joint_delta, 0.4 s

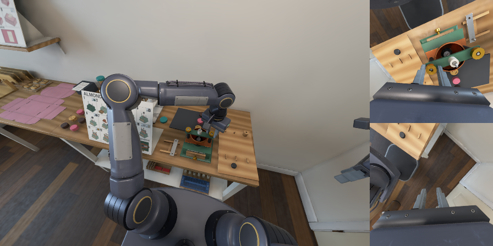R joints 4 -15 -14 98 -23 90 -59, 273 -409 281, 0 0 -100, 64 -77 0, 26. L joints -6 43 50 90 -45 81 -139, 414 -23 172, 2 -1 -100, 44 90 0, 30. Torso joints 497. Base. Camera 47 18 657, 63 16 -76, 24 -97 0

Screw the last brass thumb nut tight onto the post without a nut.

R500499500500500500500500 L495497490500505497536511
